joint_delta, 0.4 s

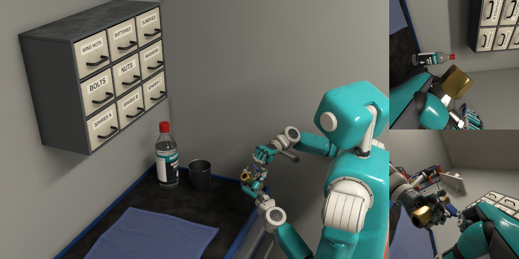R joints 24 56 -16 118 120 -43 -58, 322 -87 194, 34 67 -66, 13 66 74, 30, tips 7 -13 79, 14 28 42, 3 27 42, -7 25 39, -14 25 36. L joints 4 1 -31 114 103 -4 38, 329 -49 210, 18 -65 74, -96 4 27, 36, tips -4 13 76, 14 -39 83, 3 -26 63, -5 -17 58, -12 -20 56. Torso joints 484. Camera -73 1053 945, 41 -79 -46, -89 -44 -4

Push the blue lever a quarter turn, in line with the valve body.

R329520586616433660445499t500500500i500500500m500500500r500500500l501500500 L497497503499500495497485t496498499i500504499m500504493r502504490l503502496
